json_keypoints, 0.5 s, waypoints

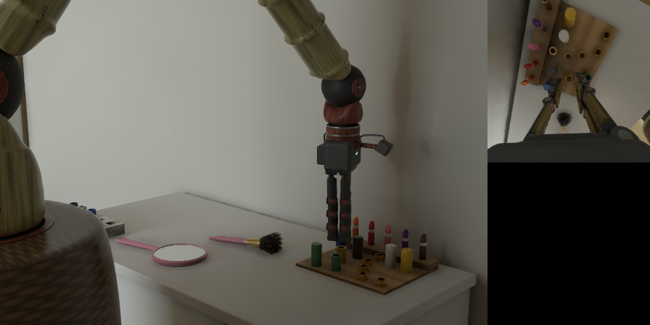R 700 -78 75, 1 -1 -100, -91 -41 0, 27. Base. Camera -308 -874 477, 67 71 -21, 73 -69 -1
{"arm": {"points": [699.0, -77.0, 194.6, 721.3, -68.1, 74.8, 678.5, -87.5, 74.5]}, "base": [0.0, 0.0, 0.000]}

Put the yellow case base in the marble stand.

{"arm": {"points": [699.5, -76.2, 163.0, 722.0, -67.7, 43.1, 679.1, -86.7, 42.9]}, "base": [-0.1, 0.1, 0.000]}
